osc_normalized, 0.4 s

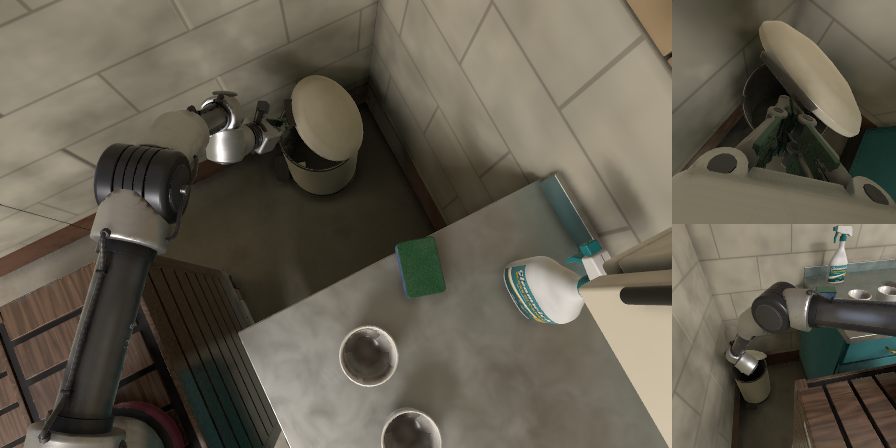R 753 461 489, 60 20 -78, 36 -93 4, 0. Camera 681 -1 1664, 6 14 -99, 89 -45 -1

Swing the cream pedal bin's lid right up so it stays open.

[0.357, -0.071, 0.317, 0.036, -0.036, -0.097, 1.00]
